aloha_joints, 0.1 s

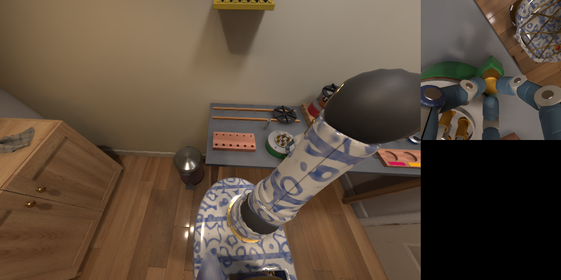R joints 41 13 -7 124 2 43 -158, 306 -263 78, 0 -1 -100, -32 95 -1, 14, tips 0 -15 147, 13 7 147, -13 7 147. Torso joints 537. Base. Camera 11 147 672, 56 -3 -83, -5 -100 0
[0.711, 0.225, -0.119, 2.161, 0.036, 0.752, -2.752, 0.10, 0.000, -0.015, 0.147, 0.013, 0.007, 0.147, -0.013, 0.007, 0.147, 0.537, 0.000, 0.000, 0.000]

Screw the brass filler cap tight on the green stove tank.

[0.729, 0.237, -0.098, 2.167, 0.032, 0.733, -2.871, 0.10, 0.000, -0.015, 0.147, 0.012, 0.007, 0.147, -0.013, 0.008, 0.147, 0.537, 0.000, 0.000, 0.000]
